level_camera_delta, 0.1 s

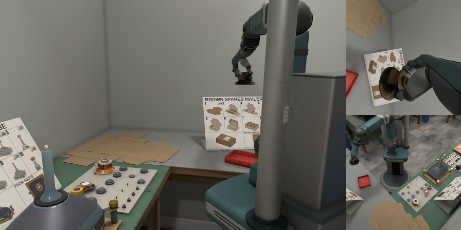R 318 79 1211, 40 88 24, -49 -2 87, 43, tips 15 17 124, 24 76 125, 7 75 125. Base. Camera 473, 0 21 98, 100 0 0

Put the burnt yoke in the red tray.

R503549498501501500485t501513498i499493499m500495499 B500500500
